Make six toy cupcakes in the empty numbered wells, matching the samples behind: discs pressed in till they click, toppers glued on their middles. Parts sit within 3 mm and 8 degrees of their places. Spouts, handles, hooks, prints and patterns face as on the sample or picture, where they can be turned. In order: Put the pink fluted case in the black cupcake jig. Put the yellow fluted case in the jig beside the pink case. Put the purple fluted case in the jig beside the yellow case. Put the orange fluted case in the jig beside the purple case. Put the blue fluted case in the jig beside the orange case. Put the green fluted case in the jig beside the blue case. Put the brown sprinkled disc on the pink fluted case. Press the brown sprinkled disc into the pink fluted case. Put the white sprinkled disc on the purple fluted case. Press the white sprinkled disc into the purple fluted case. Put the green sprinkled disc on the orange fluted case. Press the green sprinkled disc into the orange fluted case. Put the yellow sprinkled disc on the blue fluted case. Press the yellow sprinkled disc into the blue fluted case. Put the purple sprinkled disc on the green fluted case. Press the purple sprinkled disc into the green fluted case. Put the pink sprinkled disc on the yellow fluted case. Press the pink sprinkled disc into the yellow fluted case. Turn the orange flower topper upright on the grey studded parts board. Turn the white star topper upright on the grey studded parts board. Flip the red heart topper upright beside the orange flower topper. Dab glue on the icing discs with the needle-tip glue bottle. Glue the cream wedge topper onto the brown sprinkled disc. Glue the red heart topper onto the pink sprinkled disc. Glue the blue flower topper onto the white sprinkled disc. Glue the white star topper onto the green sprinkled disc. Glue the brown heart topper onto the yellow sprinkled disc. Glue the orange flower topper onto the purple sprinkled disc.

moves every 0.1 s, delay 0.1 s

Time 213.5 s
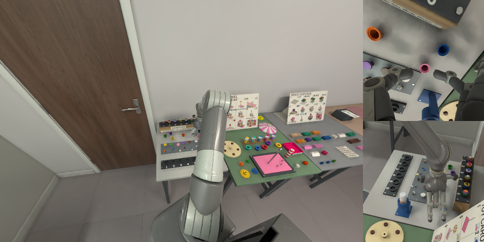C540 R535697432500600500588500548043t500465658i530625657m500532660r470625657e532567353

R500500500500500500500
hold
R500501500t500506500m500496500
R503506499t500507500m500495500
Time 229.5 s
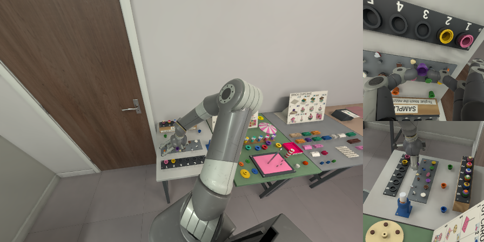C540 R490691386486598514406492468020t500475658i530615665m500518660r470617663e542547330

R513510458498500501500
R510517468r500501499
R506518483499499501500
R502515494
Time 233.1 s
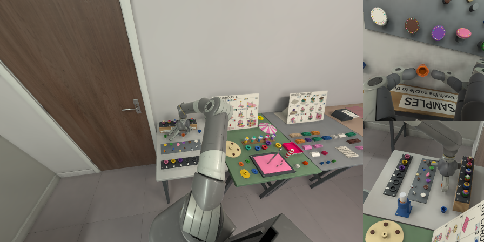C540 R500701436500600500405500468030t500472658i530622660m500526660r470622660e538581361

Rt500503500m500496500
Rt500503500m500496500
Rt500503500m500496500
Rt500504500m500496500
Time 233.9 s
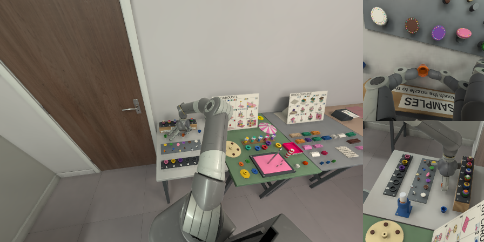C540 R500701436500600500405500468021t500475658i530622660m500520660r470621660e538581360

R500487498500499501500t500502499i500499501m500497499
R501479486500497501500r500500499
R503475472500496500500i500502499r500502498e512472479
R505482459500494500500e515469474
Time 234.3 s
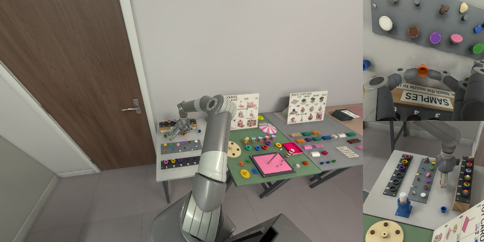C540 R501693430500600500407500464021t500475658i530620662m500519660r470615665e541572355

R506493450500492500500e515471473
R506499447500491500500i500498501e514473473
R506499446499491500500i500497502
R506500446499492500500i500496503
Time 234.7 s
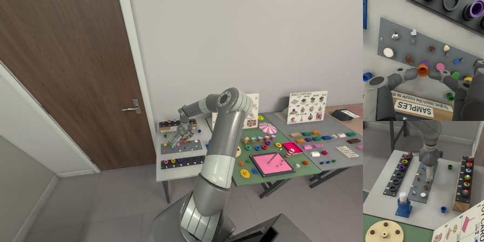C540 R504691407500600501412500452021t500475658i530617663m500520660r470614666e546560343

R506500446499492500500
R506501445499491500500
R505502447499491501500
R505510455499493501500e505491483
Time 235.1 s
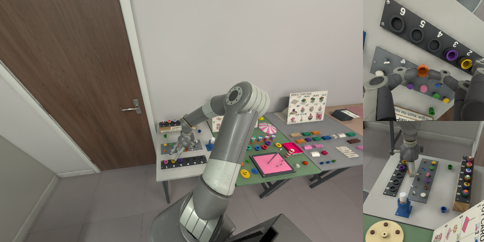C540 R506692383499600501419500441021t500475658i530615665m500520660r470614666e548549330

R504518466499495500500e504499495
R502519481499497500500e501504505
R500515494
R500508499
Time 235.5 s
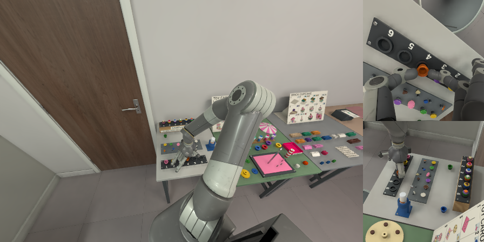C540 R507699374499600501423500437021t500475658i530615665m500520660r470614666e548550331

hold
hold
hold
R500501501m500498499r500504497
Rt500501500m500499500r500502499
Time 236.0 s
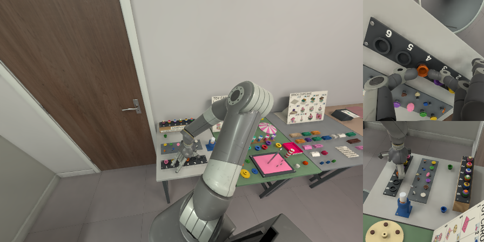C540 R507699373499600500423500437021t500475658i530615665m500519660r470614666e548550331

R500500500t500499500m500501500r500501500
R500498500t500497500m500502500r500499501
R501492502t500496500m500504500
R503485507t500491500i500503497m500510500r500503498
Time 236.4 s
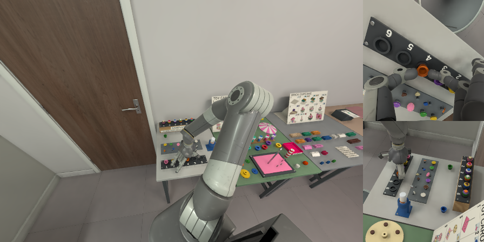C540 R508698374499600500423500437025t500473658i530615665m500521660r470615665e549550330

R509486522t500492500i500506495m500511500r500506495
R515490537i500508494r500507494
R518495545i500507495
R519498546
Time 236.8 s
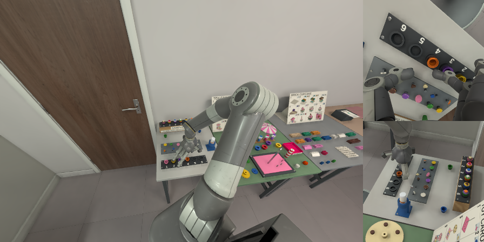C540 R512693385499600500423499437041t500466658i530622659m500531660r470619662e553553331

R519500546i500501499r500505496
R519501546
R519500547r500505496e508523518
R520500547i500502498e507524518
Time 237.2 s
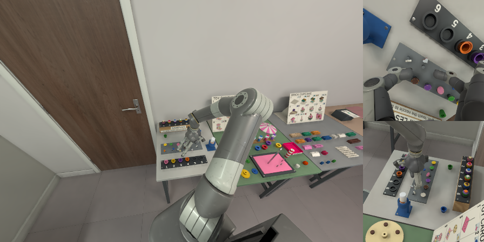C540 R521693406499600499423499437044t500465658i530623659m500532660r470623659e557563339

R519500546e503523519
R519500546i500503497
R519500547r500502498
R519500546
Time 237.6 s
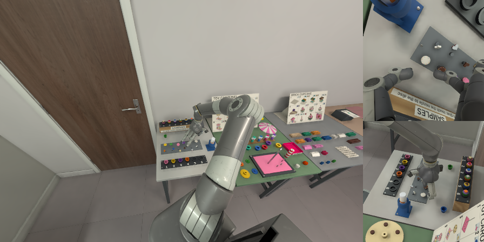C540 R529693427499600499422499437044t500465658i530622659m500532660r470623659e557574349

R519501545
R517503543i500504496
R512508531
R506510517
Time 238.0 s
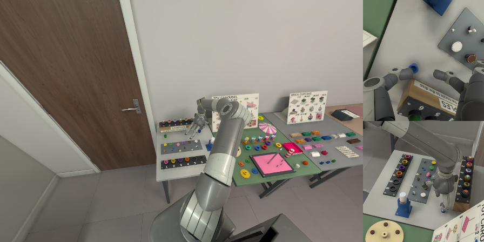C540 R537695446499600499422498437044t500465658i530622659m500532660r470623659e553587357

R503506506
hold
hold
hold
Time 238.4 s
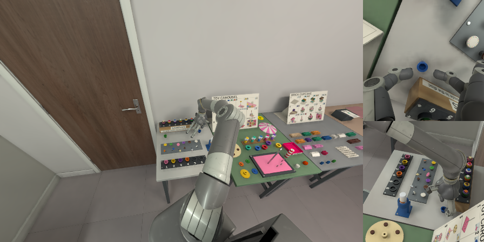C540 R538697448499600500422499437044t500465658i530622659m500532660r470623659e553589359

hold
R500507500t500506500i500502498m500496500r500502498
R501513499500499499500t500507500m500495500
R501512499m500495500
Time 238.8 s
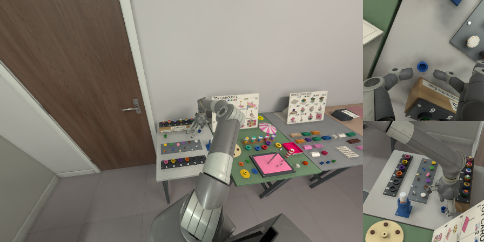C540 R538699448499600500422500437040t500467658i530622660m500530660r470622659e553590359

R500508500t500504500i500503497m500495500
Rt500503500m500495500
Rm500495500
Rt500503500m500495500
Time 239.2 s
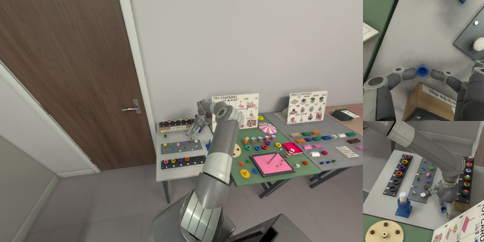C540 R538702448500600500423500436029t500472658i530621661m500524660r470622660e553591360

Rt500503499m500495500
Rt500504499m500495500
Rt500504499m500495500
Rt500499500m500499500
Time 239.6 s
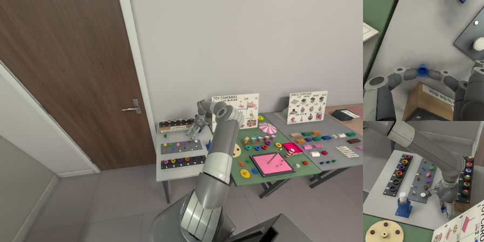C540 R538702448500600500423500436021t500475658i530620661m500520660r470622660e553591360

Rt500500499i500502498m500498499r500501499
Ri500501499r500499500
R500494499t500502499i500500499m500497499r500499501
R499486497i500501499e504492495
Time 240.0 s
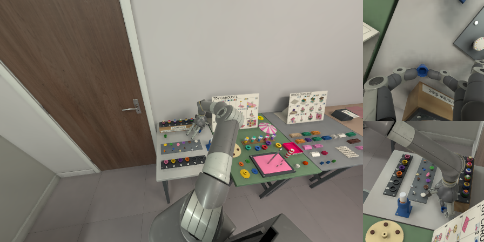C540 R538701448500600500423500436020t500475658i530618663m500518660r470618663e553590359

R496478487r500501499
R494475474
R490482460i500503497
R488493451500501500500r500499501
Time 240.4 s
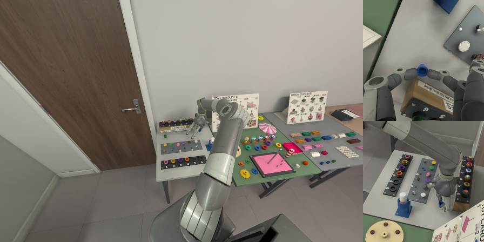C540 R536692440500600501423501436020t500475658i530617664m500518660r470619662e556578351

R487499448r500498502
R486499447
R486499447i500505496r500501499e505474474
R487500447
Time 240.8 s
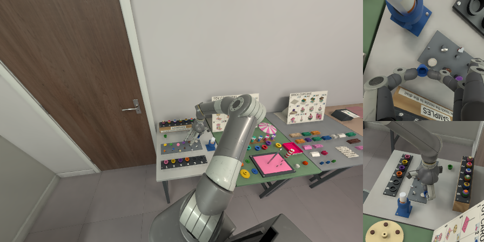C540 R530691417501600501422501437020t500475658i530614666m500518660r470618663e559564339

R487500447
R486500447
R486500448499500501500
R487503449
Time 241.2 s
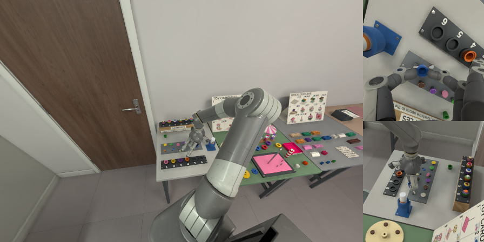C540 R525692394501600501422501437020t500475658i530616664m500518660r470617664e557553328

R489510456
R491517466
R495519481e500505506
R499515494e503509509
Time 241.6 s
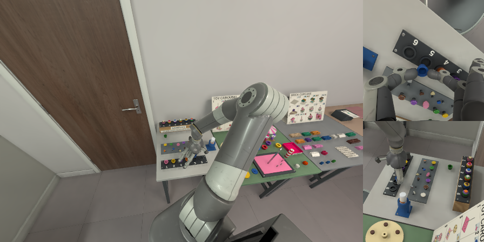C540 R520697376500600501422501437020t500475658i530616664m500518660r470617664e554550326

R500508500
hold
R500501500
hold
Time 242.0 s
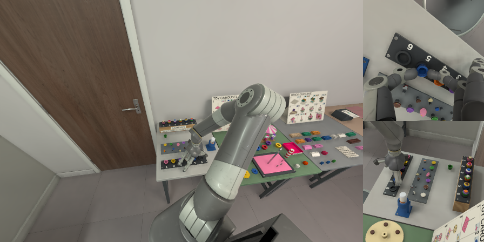C540 R520699375500600501422500437020t500475658i530615665m500518660r470616664e555551327

Rt500501500i500502498m500498500r500502498
Ri500501499m500499500r500501499
R500502501t500499500i500501500m500501500r500501500
R500501501t500498500m500502500
R499498501t500496500m500504500
R498491502t500495500i500501500m500505500r500501499
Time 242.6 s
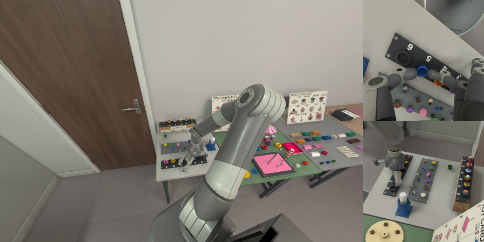C540 R520699375500600500422500437023t500473658i530616664m500520660r470616664e555551327

R494485506500501500500t500490501i500505496m500512500r500504497
R483486516500502500500t500493500i500506495r500506495
R471490528500503500500t500496500i500506495r500506495
R464495534499503500500i500505496r500504496
